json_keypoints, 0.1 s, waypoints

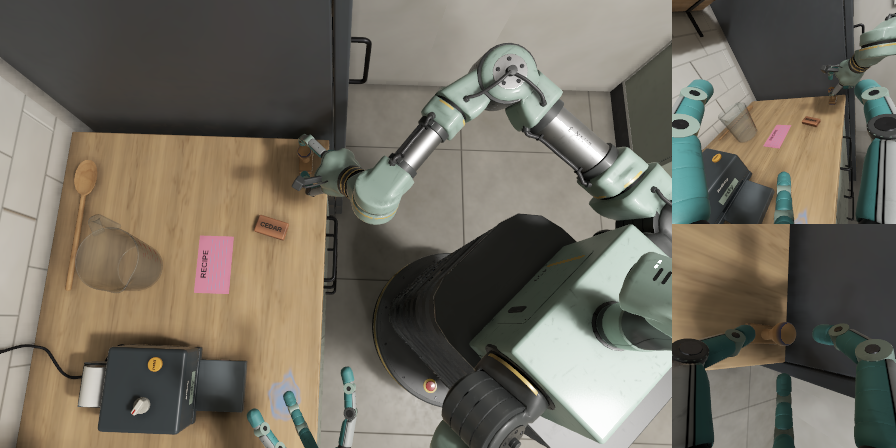R 578 94 91, 74 -2 -67, 31 -87 37, 66, tips 0 -41 147, 35 20 147, -35 20 147. L 256 408 265, 94 -34 -7, -32 -92 21, 142, tips 0 82 147, 71 -41 147, -71 -41 147. Camera 297 290 966, 16 -15 -98, -68 -73 0
{"right": {"points": [489.4, 96.3, 171.2, 564.9, 131.3, 74.7, 591.7, 56.2, 106.6], "thumb": [0.0, -41.0, 146.7], "index": [35.4, 20.3, 146.9], "middle": [-35.4, 20.3, 146.9]}, "left": {"points": [143.3, 448.5, 273.6, 230.0, 332.8, 282.3, 281.7, 482.6, 247.8], "thumb": [0.0, 82.0, 146.6], "index": [71.1, -41.1, 146.5], "middle": [-71.1, -41.1, 146.5]}}

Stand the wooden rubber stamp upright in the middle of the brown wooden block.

{"right": {"points": [494.9, 96.1, 167.1, 571.6, 128.3, 72.2, 596.2, 60.1, 101.1], "thumb": [0.0, -36.0, 146.7], "index": [30.4, 17.3, 146.9], "middle": [-30.4, 17.3, 146.9]}, "left": {"points": [143.3, 448.0, 273.4, 230.0, 332.4, 282.1, 281.7, 482.2, 247.9]}}
